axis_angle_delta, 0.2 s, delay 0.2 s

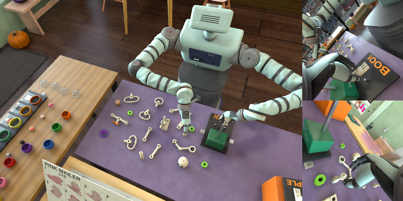R 553 35 100, 0 0 -100, 92 39 0, 34, tips 13 16 104, 18 63 105, 4 62 105. L 440 223 94, 0 0 -100, 0 100 0, 16, tips 12 -26 106, 19 -55 106, 2 -54 108. Base. Camera 1064 135 1098, -49 -28 -82, -41 91 -7

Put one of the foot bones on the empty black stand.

right position: 0.0 0.1 0.0; thumb: 0.0 0.0 0.0; index: 0.0 0.0 0.0; middle: 0.0 0.0 0.0
left position: 0.0 0.2 -0.4; gripper: 0.1; thumb: 0.0 -1.2 -0.3; index: 0.0 0.4 -0.1; middle: 0.1 0.7 -0.2
base: 0.0 0.0 0.0
